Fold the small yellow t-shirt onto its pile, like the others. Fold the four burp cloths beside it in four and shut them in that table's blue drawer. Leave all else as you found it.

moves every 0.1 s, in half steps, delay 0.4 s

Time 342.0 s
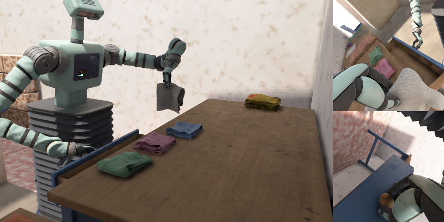C514 R426622528587527460542500591002t513529602i518549604m504538601e319567511 L501546580504600508541491591008t512474606i518452607m503453606e490525661

R456498523
R456498521
R456498521
R456498521
R460498521e482486509
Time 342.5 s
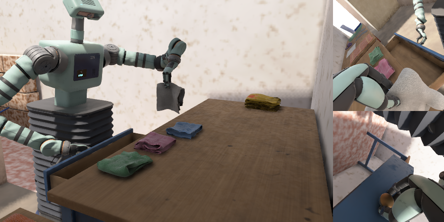C514 R419622532587527460542500591002t513529602i518549604m504539602e313564514 L501546580504600508541491591008t512474606i518452607m503453606e490525661

R464498520e485486506
R469498516
R474498513
R480498511i498473485m500502502
hold
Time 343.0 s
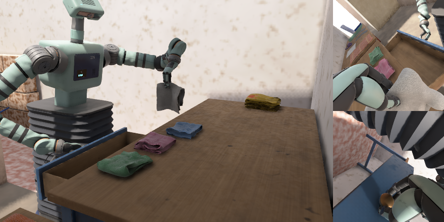C514 R409622536587527460542500591002t513529602i518549604m504539602e308561517 L501546580504600508541491591008t512474606i518452607m503453606e490525661

hold
hold
hold
hold
hold
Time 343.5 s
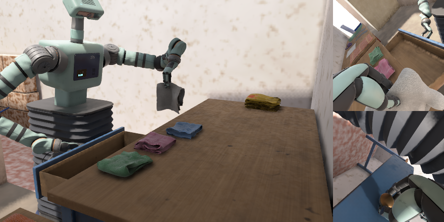C514 R406622538587527460542500591002t513529602i518549604m504539602e306559517 L501546580504600508541491591008t512474606i518452607m503453606e490525661

hold
hold
hold
hold
hold
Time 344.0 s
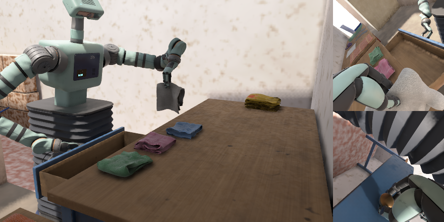C514 R406622538587527460542500591002t513529602i518549604m504539602e306559517 L501546580504600508541491591008t512474606i518452607m503453606e490525661

hold
Rm500503503
hold
Rt503521491i498481492m500502502
R491498504t501505498i500495498m500501500
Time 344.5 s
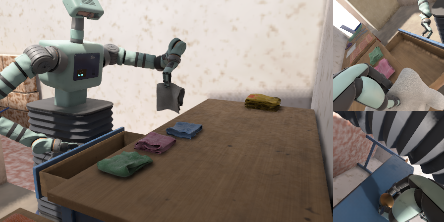C514 R406622538587527460542500591002t513529602i518549604m504539602e306559517 L501546580504600508541491591008t512474606i518452607m503453606e490525661

R493498504t500499500i499500500
Rt500499500i499501500m500502500
Rt500499500i499501500m500503500
Rt500499499i499501499m500504500
Rt500494500i499505499m500512501
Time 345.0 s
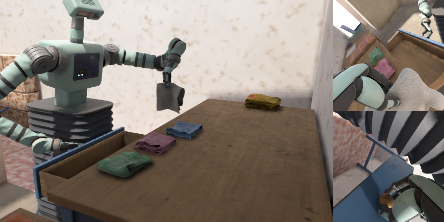C514 R406622538587527460542500591004t513528602i520551605m504539602e306559517 L501546580504600508541491591008t512474606i518452607m503453606e490525661

Rt500486501i499513499m500521502
Rt500483502i499516500m500528502
Rt500490502i500511501m500518502
R498494500t500498501i500502500m500507501
R496480501i500498500 L492498502
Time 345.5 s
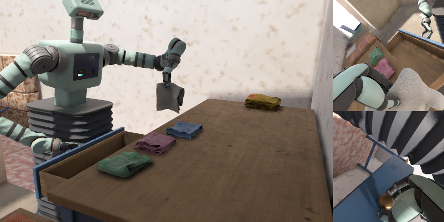C514 R406622538587527459542500591015t513523602i518556605m504546602e306559518 L501546580504600508541491591008t512474606i518452607m503453606e490525661

R492464502i500497500 L484498502
R494452500 L475496500500502500500
R494446491 L467496498
R491444480 L460500498
R486448469 L453502495
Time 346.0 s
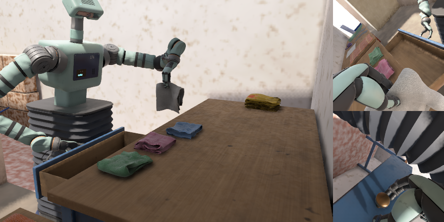C514 R405620538587528460542500591042t513512604i518567605m504567605e305558518 L500546580504600508541491591008t512474606i518452607m503453606e490525661

R483454457500500500500 L449502494
R484458453 L447502493
R489464457502502501500 L449502492
R496468462503502505500 L449504492
R510472458504504507500 L449510492
